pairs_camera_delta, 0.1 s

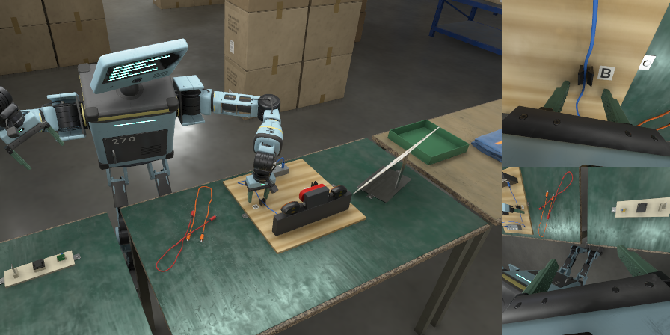R -652 -44 1267, 35 69 63, -70 64 -32, 110. L 27 124 1666, -10 71 70, -94 17 -31, 60. Base. Camera 1897, 4 -81 -58

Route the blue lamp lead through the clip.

R: position x=+0 y=+0 z=+0 | L: position x=+0 y=-6 z=-4 | base forward=+0 left=+0 turn_left=+0.0
